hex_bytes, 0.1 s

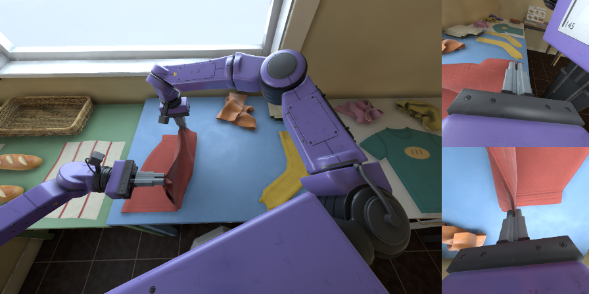R -155 513 432, 8 100 0, -99 9 -5, 3. L -170 437 172, 99 15 6, 6 0 -100, 3. Base. Head -24 57. Camera 1433, 0 84 54, 100 0 0

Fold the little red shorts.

7F784383981680A801FED79A8007B5800800800FFF800800800800800
